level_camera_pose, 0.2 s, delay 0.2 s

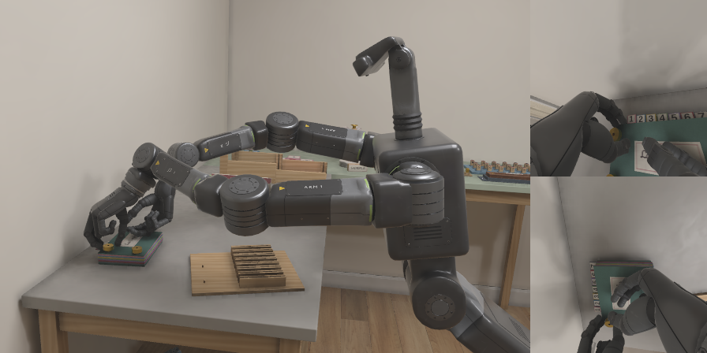R -323 409 1139, -66 32 -68, 23 95 23, 13, tips 15 33 124, 23 61 125, 6 61 125, -10 40 66, -21 39 60. L -357 431 1069, 0 100 0, 92 0 40, 25, tips 15 -27 124, 24 -65 125, 6 -68 125, -10 -40 66, -22 -39 59. Base. Camera 477, 1 23 97, 100 -4 0
R419602535434532432523595523013t500500500i500500500m500500500r500500500l500500500 L411608517500600500592500540025t500500500i500500500m500500500r500500500l500500500 B500500500

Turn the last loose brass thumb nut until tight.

R419606535434531432522595522021m502516502l500499500 L410608517500600500592500539025t499500500i499498501m500501501l501500500
